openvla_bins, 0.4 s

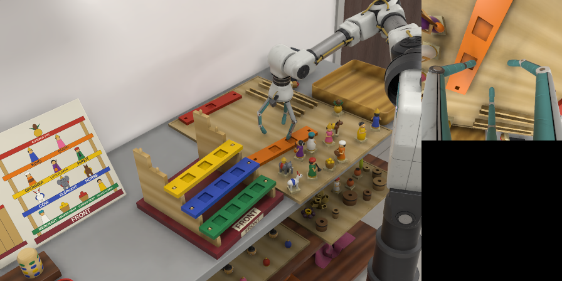R 245 -38 1741, 5 77 63, -56 -50 66, 87, tips 0 -50 199, 43 25 200, -43 25 200. Base. Camera 1028, -9 -81 -57

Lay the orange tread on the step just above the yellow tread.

128 154 90 114 135 121 127 128 128 128 128 128 128 128 128 128 128 128 128
